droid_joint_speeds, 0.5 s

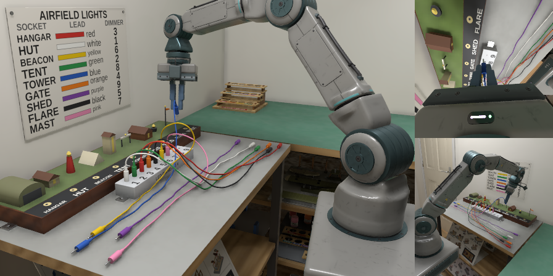R joints 35 36 19 71 0 82 -120, 595 -193 153, -5 23 -97, -98 -20 0, 11. Torso joints 390. Base. Camera 138 847 426, 31 -90 -31, -94 -33 0

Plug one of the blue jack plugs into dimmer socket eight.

[0.03, 0.45, 0.19, -0.34, 0.32, 0.43, -0.16, 1.00, 0.000, 0.000, 0.000, 0.000]
